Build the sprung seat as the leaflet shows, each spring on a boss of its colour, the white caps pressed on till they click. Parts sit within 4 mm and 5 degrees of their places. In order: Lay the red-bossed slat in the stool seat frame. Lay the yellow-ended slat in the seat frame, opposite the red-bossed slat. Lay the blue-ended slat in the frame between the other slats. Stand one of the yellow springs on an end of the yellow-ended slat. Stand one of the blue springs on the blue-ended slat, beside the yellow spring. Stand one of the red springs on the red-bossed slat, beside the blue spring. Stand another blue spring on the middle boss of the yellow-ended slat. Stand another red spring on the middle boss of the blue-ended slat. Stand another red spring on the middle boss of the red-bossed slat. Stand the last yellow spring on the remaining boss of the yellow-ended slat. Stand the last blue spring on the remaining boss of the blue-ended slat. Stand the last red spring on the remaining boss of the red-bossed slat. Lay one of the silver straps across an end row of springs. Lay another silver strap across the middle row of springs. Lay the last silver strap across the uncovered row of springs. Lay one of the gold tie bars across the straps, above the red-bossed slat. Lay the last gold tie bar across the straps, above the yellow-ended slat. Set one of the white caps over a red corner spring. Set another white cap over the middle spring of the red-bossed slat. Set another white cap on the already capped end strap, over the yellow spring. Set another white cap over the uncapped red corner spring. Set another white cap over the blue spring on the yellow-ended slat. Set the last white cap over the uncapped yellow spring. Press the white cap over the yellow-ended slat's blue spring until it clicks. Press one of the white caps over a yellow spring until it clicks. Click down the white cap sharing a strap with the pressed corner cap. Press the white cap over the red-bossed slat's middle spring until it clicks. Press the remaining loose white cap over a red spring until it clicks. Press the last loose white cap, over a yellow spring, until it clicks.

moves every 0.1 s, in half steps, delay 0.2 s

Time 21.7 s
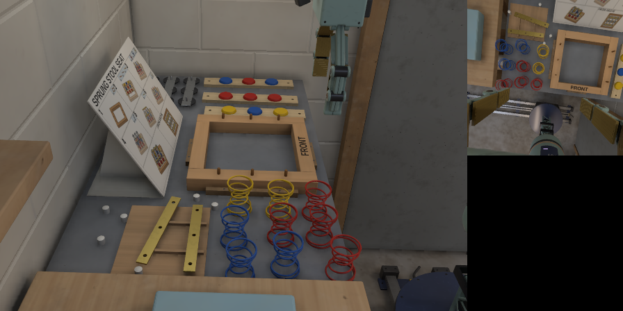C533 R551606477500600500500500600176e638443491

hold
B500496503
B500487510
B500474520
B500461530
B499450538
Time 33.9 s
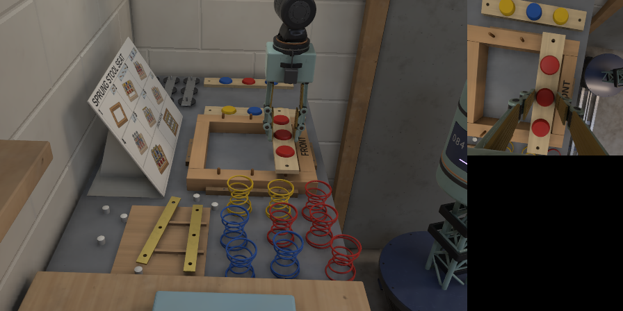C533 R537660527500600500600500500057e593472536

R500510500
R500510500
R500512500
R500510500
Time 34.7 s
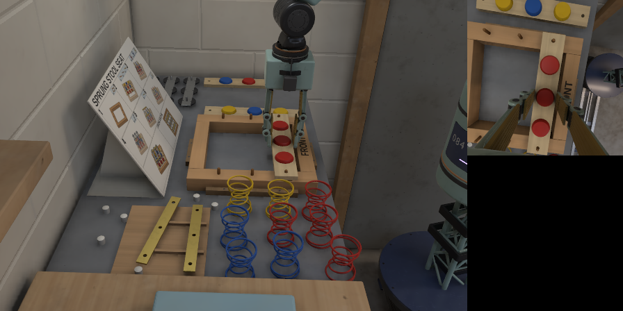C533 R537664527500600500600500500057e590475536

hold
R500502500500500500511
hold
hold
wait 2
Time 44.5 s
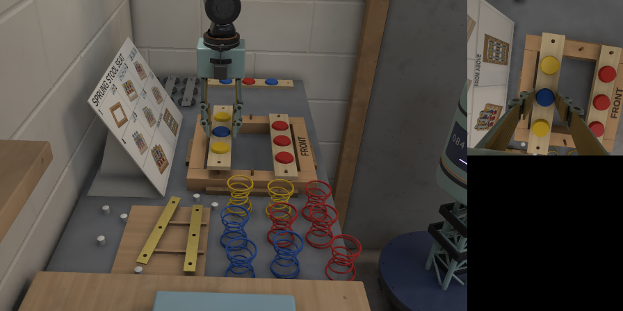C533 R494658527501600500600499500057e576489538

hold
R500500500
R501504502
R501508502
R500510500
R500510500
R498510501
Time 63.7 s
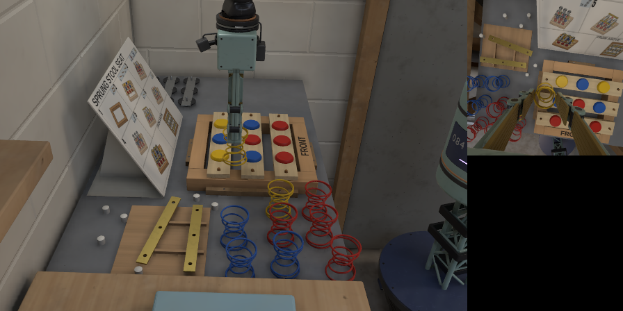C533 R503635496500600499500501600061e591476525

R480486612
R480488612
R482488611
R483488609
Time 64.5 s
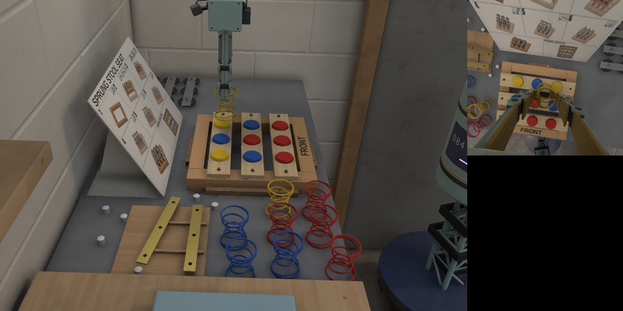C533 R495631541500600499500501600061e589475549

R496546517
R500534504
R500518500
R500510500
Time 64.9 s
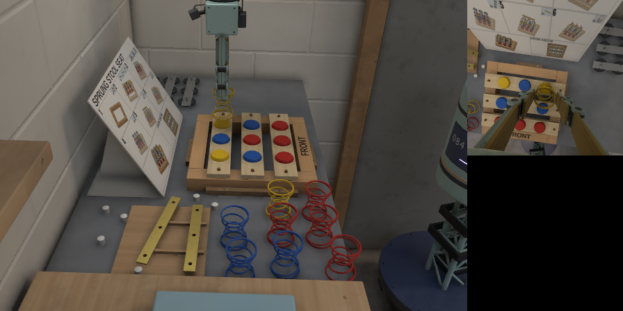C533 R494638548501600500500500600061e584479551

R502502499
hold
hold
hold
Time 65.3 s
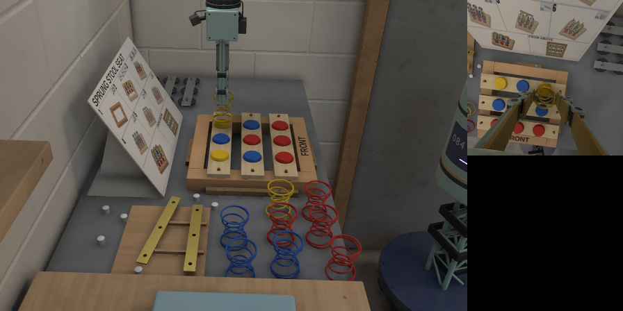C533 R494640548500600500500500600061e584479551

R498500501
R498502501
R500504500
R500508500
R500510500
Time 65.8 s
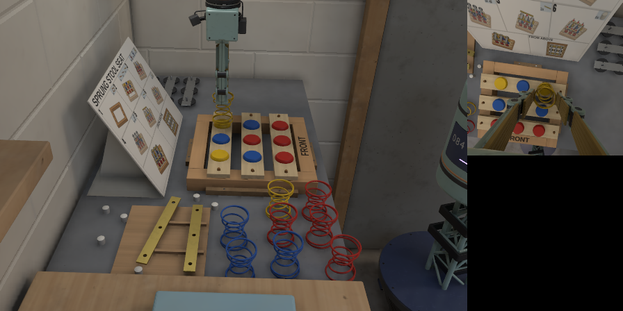C533 R494641548500600500500500600061e584480551

R500512500
R500512500
R500508500
R500506500
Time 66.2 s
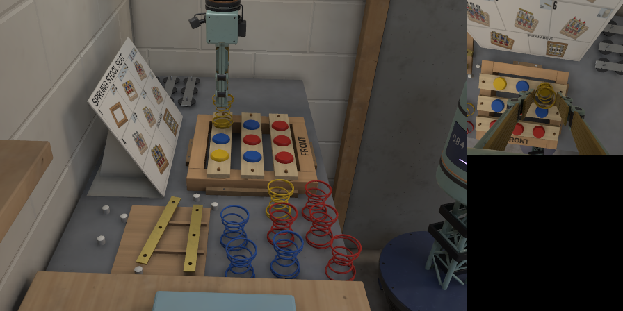C533 R494643548500600500500500600061e582481551

hold
hold
hold
R500498500500500500514
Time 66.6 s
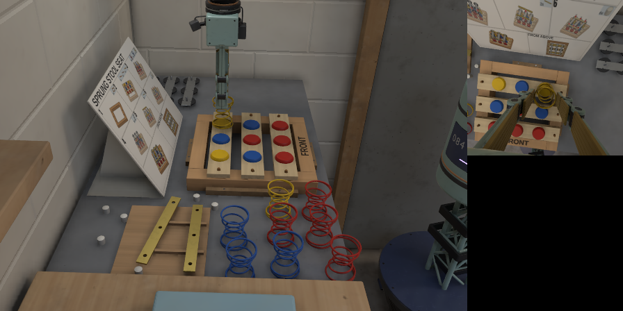C533 R494644548500600500500500600061e582481551

hold
hold
hold
hold
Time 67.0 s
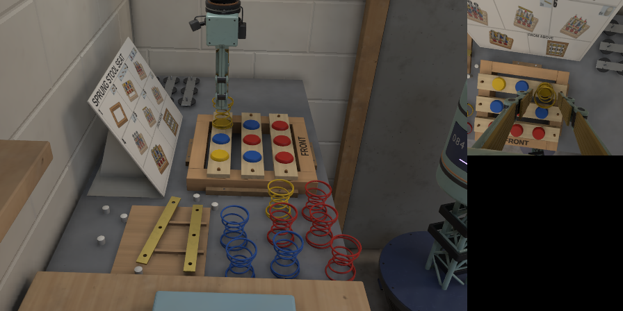C533 R494644548500600500500500600075e582481551

hold
R500486500
R500472496
R502458478
R503458458
R507472433500500500500
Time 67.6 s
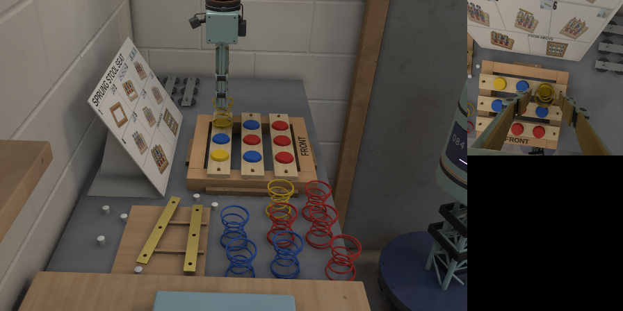C533 R494640548500600500500500600075e585478550

R510490413
R511506398
R510506391
R512504389
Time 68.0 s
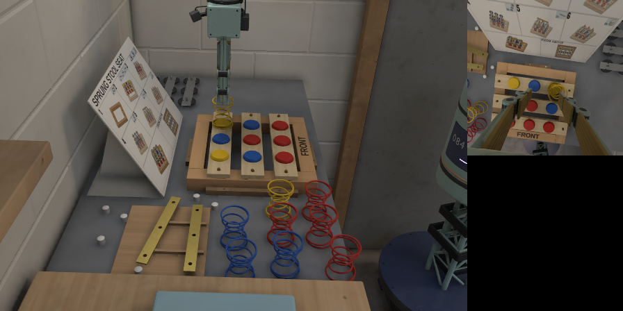C533 R496635530500600500500500600075e587477541

R512504389
R513504386
R511504387
R511504389
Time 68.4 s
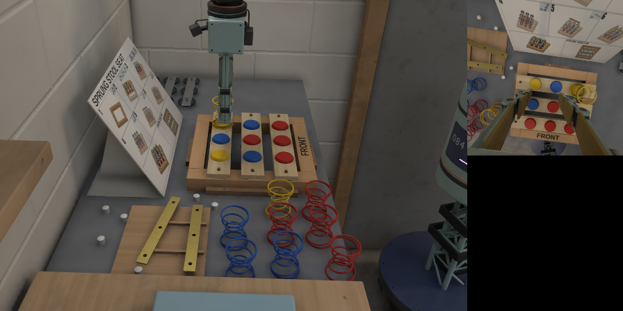C533 R498636507500600501500499600075e588478528

R511504389
R511504389
R509504388
R511504387
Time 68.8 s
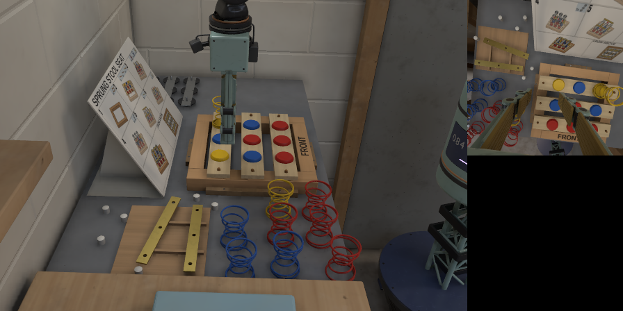C533 R500637486500600501500499600075e589481515

R511504389
R512504391
R510506391
R511510398
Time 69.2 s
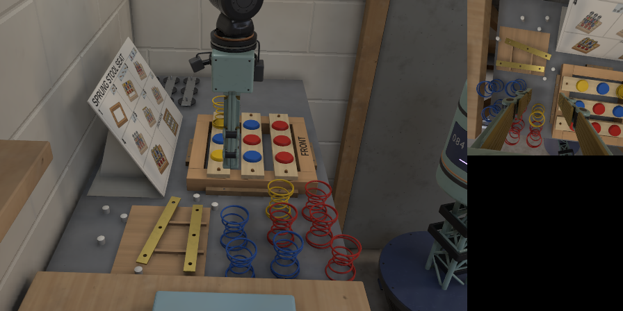C533 R503638463500600501500499600075e590486502

R509514411
R506532436
R503550463
R501548487
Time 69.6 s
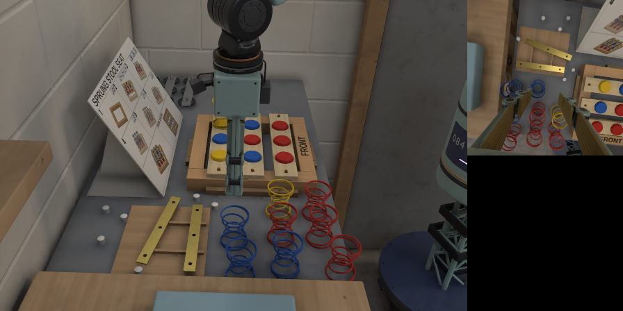C533 R505640443500600501500499600075e590492490

R501534497
R500518500
R500510500
R498506501
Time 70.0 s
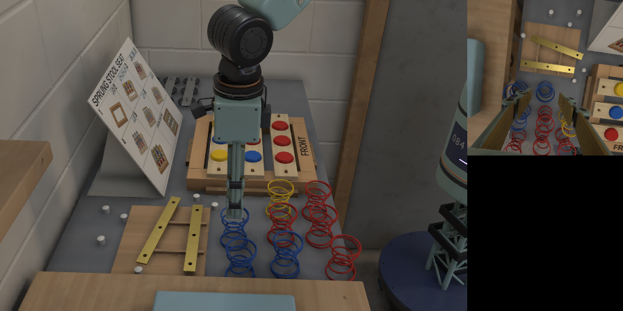C533 R505649440500600501500499600075e588496488

hold
hold
hold
R501512502
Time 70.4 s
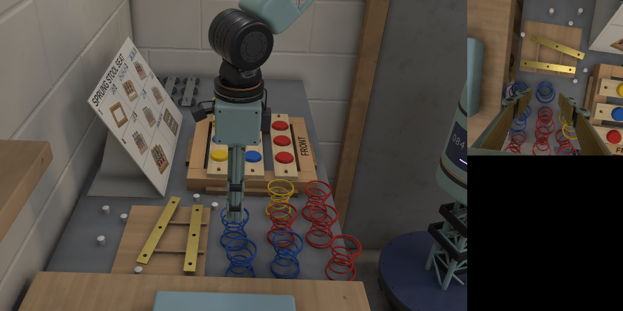C533 R505650440500600500500500600075e588496488

R499526503
R499536503
R500532500
R500520500
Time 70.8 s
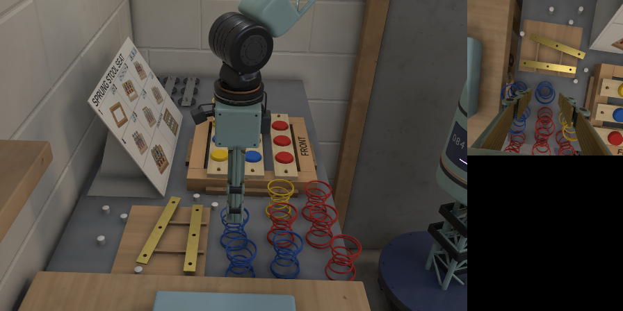C533 R505653440500600500500500600075e586498488

R500510500
R500502500
R500500500500500500481
R500500500
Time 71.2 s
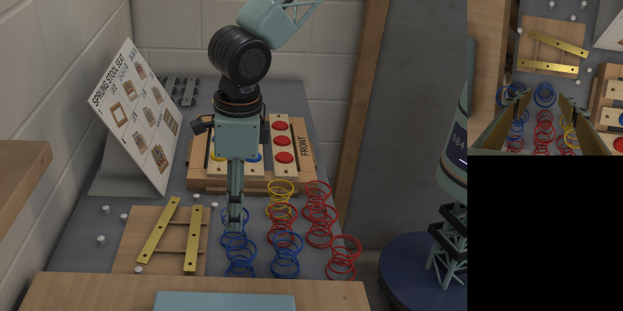C533 R505657440500600500500500600075e585500487

hold
hold
hold
hold
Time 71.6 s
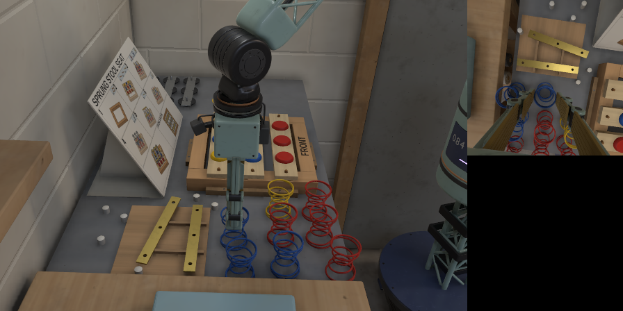C533 R505657440500600500500500600061e585500487

R500500500500500500495
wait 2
R500486500
R501468502
R502444512
R502432527
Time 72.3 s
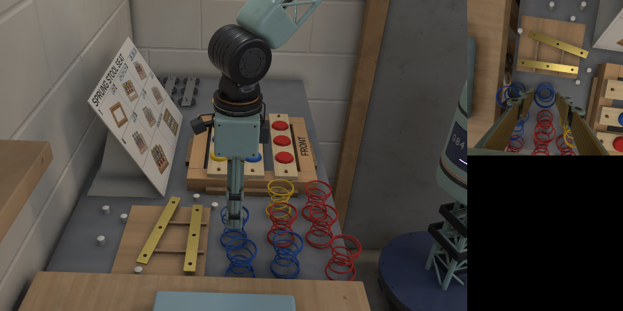C533 R505654440500600500500500600061e586498488

R506440555
R508456583
R510472601
R510480612
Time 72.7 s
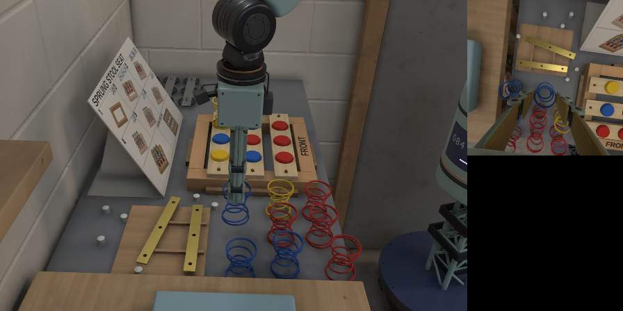C533 R506643451499600499500501600061e591488496

R511484614
R511486615
R511484614
R511486614
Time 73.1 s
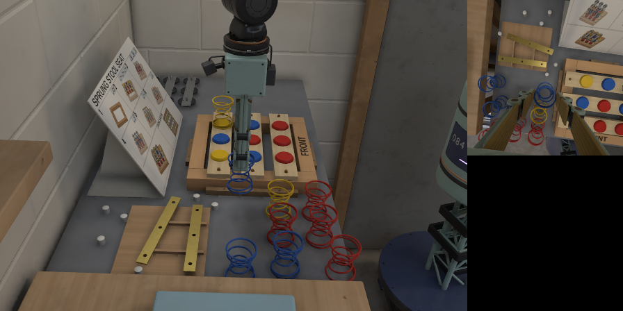C533 R508639474499600498500502600061e593479510

R511484614
R511484614
R511484614
R509486614
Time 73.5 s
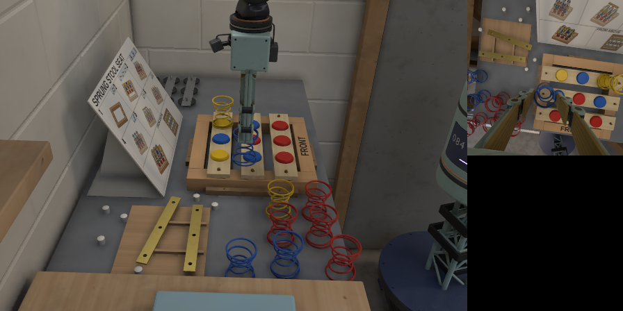C533 R511636498499600498500502600061e596472524

R509484614
R511486614
R511484614
R510486612
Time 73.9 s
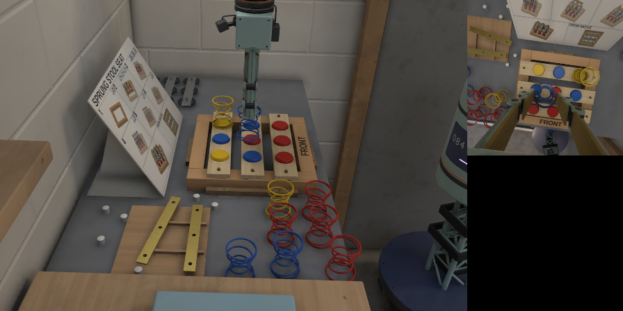C533 R513633521500600498500502600061e598467537

R509490603
R509498591
R506522566
R503544542
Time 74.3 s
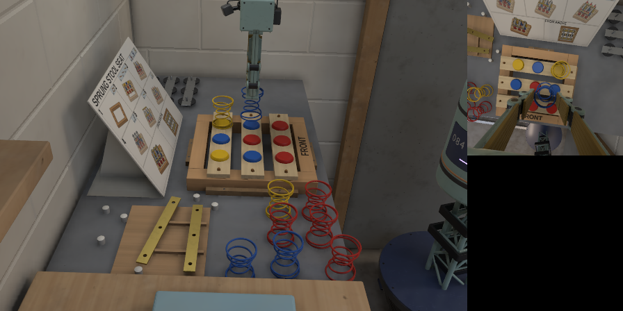C533 R515631543500600498500502600061e601465549

R500548517
R500534506
R500518500
R499510498
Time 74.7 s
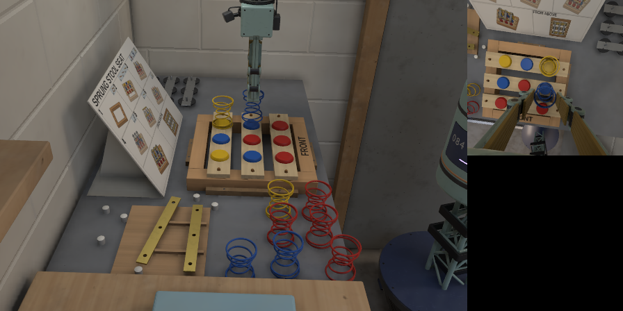C533 R516639548500600500500500600061e596468551

hold
hold
R500500500
R500502500
R500504500
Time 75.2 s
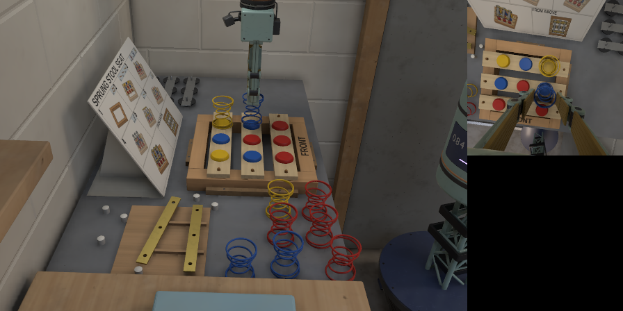C533 R516640548500600500500500600061e595469551

R500506500
R500510500
R500512500
R500512500
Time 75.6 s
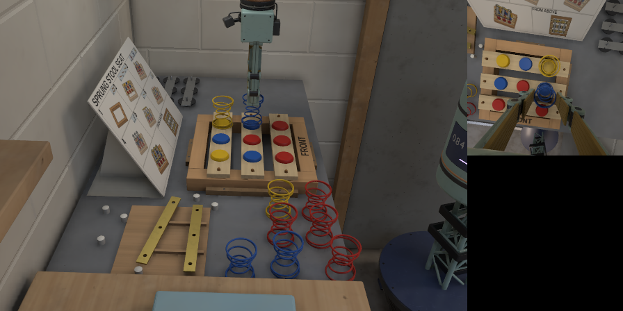C533 R516641548500600500500500600061e595469551

R500508500
R500506500
hold
hold
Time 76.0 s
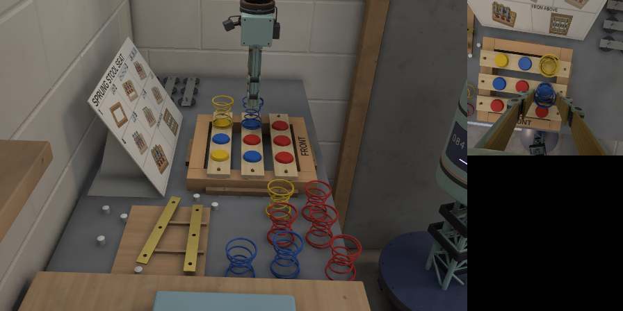C533 R516643548500600500500500600061e593470551

R500500500
hold
R500500500500500500514
hold
hold
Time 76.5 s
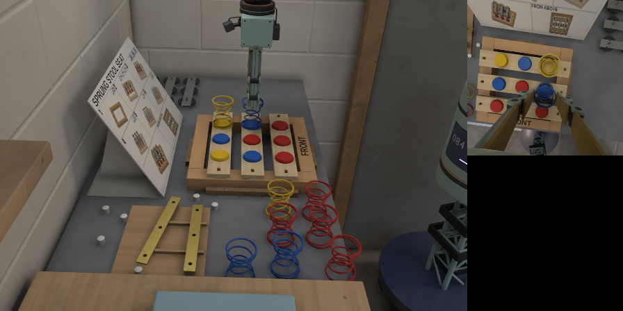C533 R516644548500600500500500600061e593470551

hold
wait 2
R500486500
R502470495
R511456479500496500500
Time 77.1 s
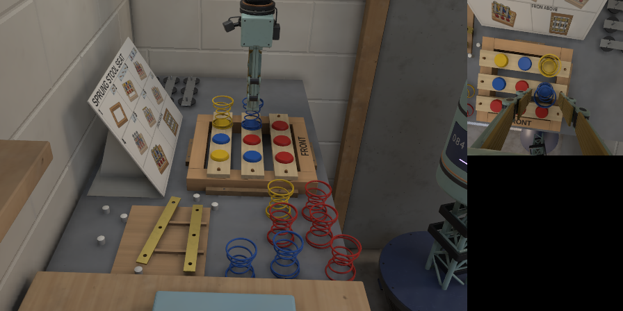C533 R516644548500600500500500600075e594470551

R518458457500490500500
R530474431500482500500
R538494415500478500500
R544506402499474498500
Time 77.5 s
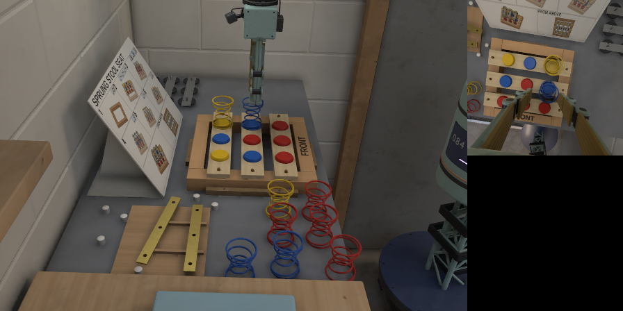C533 R518635542499600500495500600075e600465547

R546506395499470498500
R549504392499470498500
R549504392497470499500
R548504394497470499500
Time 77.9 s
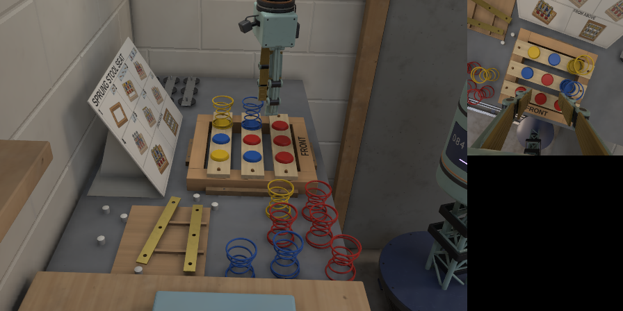C533 R527636522499600501476499597075e605463534

R547506392497470499500
R549504392497470497500
R549504392497470497500
R547506392497470497500
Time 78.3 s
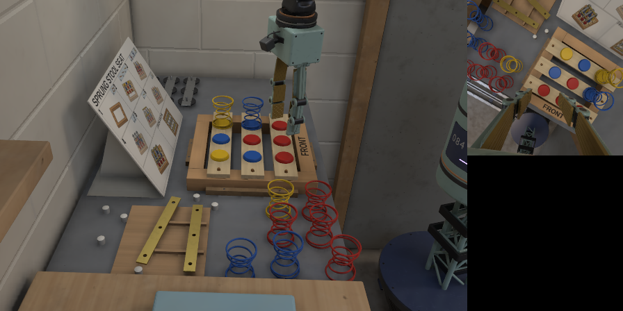C533 R538637499499600502455498590075e610462521

R548506394497470497500
R544508402495472498500
R540514414495476498500
R529534436496484500500
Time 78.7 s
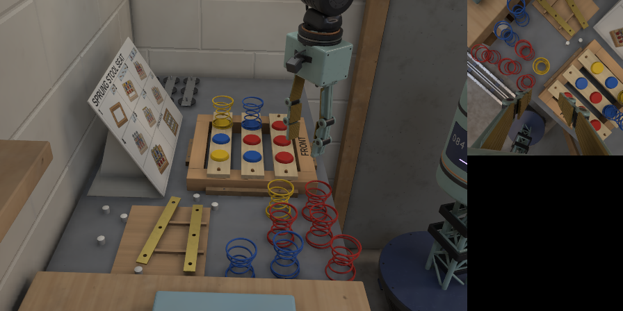C533 R547638477499600502437498578075e615462509

R517552459497492499500
R506550483
R500534496
R499518503
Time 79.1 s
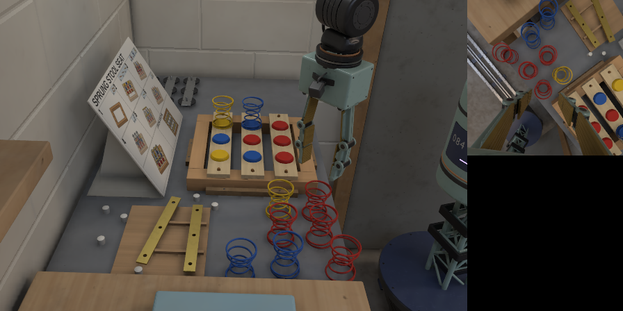C533 R553646465500600502429499571075e613467501

R499510503
R500504500
hold
hold
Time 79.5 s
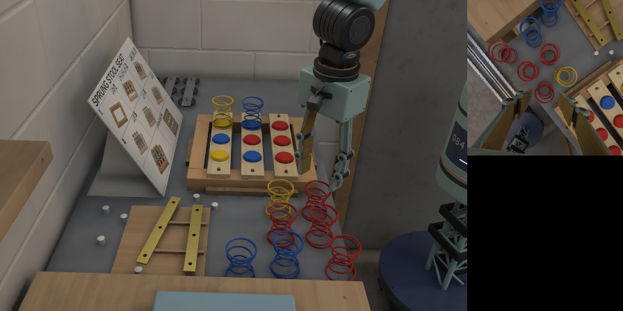C533 R553650465500600500429500571075e611468500

hold
R500514500
R500528500
R499536498
R502530499
